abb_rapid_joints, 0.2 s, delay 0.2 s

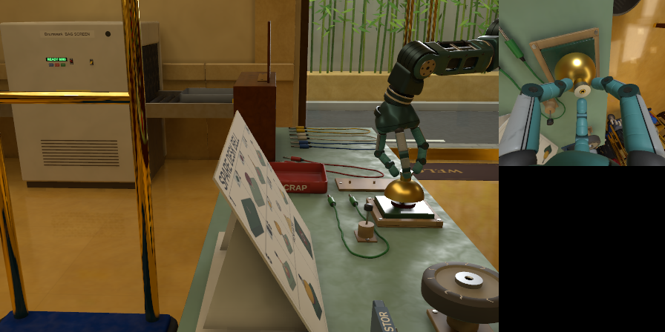R joints 29 50 39 -22 -79 -113, 555 -270 990, 2 28 -96, 8 96 28, 35, tips 0 -25 152, 23 13 153, -22 13 152. Torso joints 830. Base. Camera 1592 106 1323, -75 -59 -29, -62 78 0
MoveAbsJ [29.3,50.0,38.9,-21.9,-79.3,-112.6], vmax, fine, tool0;
g_MoveTo 35.0;
Set_thumb [0.0,-25.5,151.9];
Set_index [22.8,13.2,152.9];
Set_middle [-22.2,12.8,152.5];
Set_torso [829.7];
Set_base [0.0,0.0,0.0];

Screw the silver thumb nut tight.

MoveAbsJ [29.4,49.1,40.9,-9.7,-67.6,-155.5], vmax, fine, tool0;
Set_index [22.4,12.8,153.0];
Set_middle [-22.2,13.1,152.4];
Set_base [-0.2,0.0,0.0];
